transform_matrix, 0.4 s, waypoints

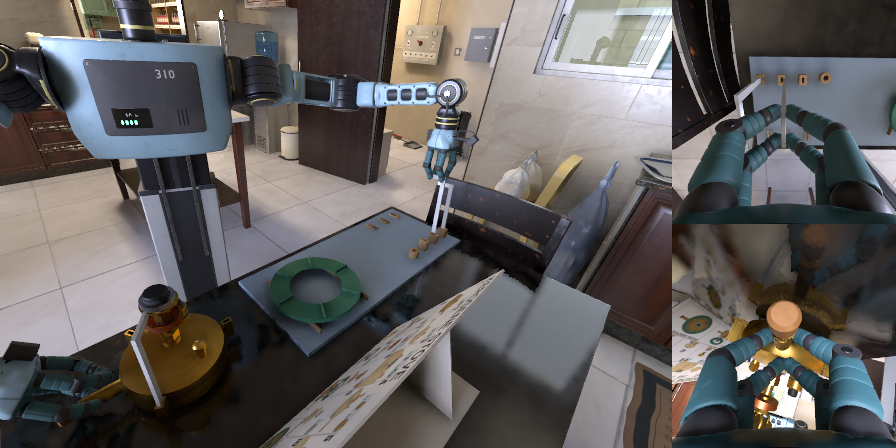R 494 -131 818, -5 78 -63, -88 -33 -34, 14, tips 19 -16 130, 19 14 130, -19 5 130, -19 -5 130. L 255 694 990, 6 2 -100, 35 -94 0, 0, tips 19 7 130, 19 -8 131, -19 -8 131, -19 7 130. Base. Camera 892 78 1302, -78 37 -51, 40 92 5
right matrix: 0.472 -0.880 -0.053 0.494 -0.536 -0.334 0.776 -0.131 -0.700 -0.338 -0.629 0.818; gripper: 0.014; thumb: 0.019 -0.016 0.130; index: 0.019 0.014 0.130; middle: -0.019 0.005 0.130; ring: -0.019 -0.005 0.130
left matrix: 0.936 0.347 0.062 0.255 0.347 -0.938 0.022 0.694 0.066 0.001 -0.998 0.990; gripper: 0.000; thumb: 0.019 0.007 0.130; index: 0.019 -0.008 0.131; middle: -0.019 -0.008 0.131; ring: -0.019 0.007 0.130
base: 0.000 0.000 0.000

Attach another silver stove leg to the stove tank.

right matrix: 0.473 -0.880 -0.053 0.494 -0.534 -0.334 0.776 -0.130 -0.701 -0.338 -0.628 0.819; gripper: 0.000; thumb: 0.019 -0.003 0.125; index: 0.018 -0.008 0.119; middle: -0.019 -0.016 0.118; ring: -0.019 0.017 0.118
left matrix: 0.999 -0.013 0.052 0.282 -0.014 -1.000 0.017 0.551 0.052 -0.017 -0.999 1.045; thumb: 0.019 -0.006 0.124; index: 0.019 0.012 0.120; middle: -0.019 0.012 0.120; ring: -0.019 -0.012 0.120
